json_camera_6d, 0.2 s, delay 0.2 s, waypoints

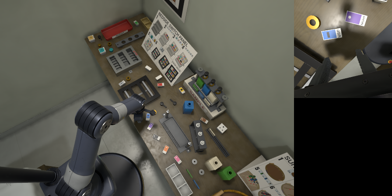R -44 112 1104, 3 41 91, -3 91 -41, 57. Base. Camera 1122, -3 -41 -91
{"arm": {"position": [-0.044, 0.112, 1.104], "rotation": [0.999, 0.015, -0.036, -0.028, 0.912, -0.409], "gripper": 0.057}, "base": [0.000, 0.000, 0.000]}

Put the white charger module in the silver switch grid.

{"arm": {"position": [-0.005, 0.105, 1.107], "rotation": [0.991, 0.112, -0.079, -0.134, 0.905, -0.405], "gripper": 0.057}, "base": [0.000, 0.000, 0.000]}
